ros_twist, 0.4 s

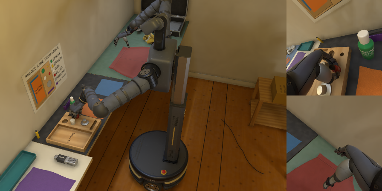R 440 -424 235, 0 0 -100, 100 0 0, 96, tips 15 -12 123, 21 106 124, 4 106 125, -13 107 122, -28 104 102. L 557 283 57, 0 -1 -100, -80 -60 0, 17, tips 15 -30 124, 24 -63 125, 7 -62 125, -10 -43 56, -22 -42 51. Base. Camera -189 1435 1343, 17 -74 -65, -97 -24 1

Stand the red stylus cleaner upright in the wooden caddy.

right_twist: {linear: {x: 0.000, y: 0.000, z: 0.000}, angular: {x: 0.00, y: 0.00, z: 0.00}}
right_gripper: {position: 0.096}
right_thumb: {thumb_x: 0.000, thumb_y: 0.000, thumb_z: 0.000}
right_index: {index_x: 0.000, index_y: 0.000, index_z: 0.000}
right_middle: {middle_x: 0.000, middle_y: 0.000, middle_z: 0.000}
right_ring: {ring_x: 0.000, ring_y: 0.000, ring_z: 0.000}
right_little: {little_x: 0.000, little_y: 0.000, little_z: 0.000}
left_twist: {linear: {x: 0.000, y: 0.000, z: 0.000}, angular: {x: 0.00, y: 0.00, z: 0.00}}
left_gripper: {position: 0.038}
left_thumb: {thumb_x: 0.000, thumb_y: 0.046, thumb_z: 0.003}
left_index: {index_x: 0.001, index_y: -0.043, index_z: 0.003}
left_middle: {middle_x: 0.000, middle_y: -0.043, middle_z: 0.003}
left_ring: {ring_x: 0.000, ring_y: 0.006, ring_z: 0.011}
left_little: {little_x: -0.002, little_y: 0.000, little_z: 0.003}
cmd_vel: {linear: {x: 0.000, y: 0.000}, angular: {z: 0.000}}
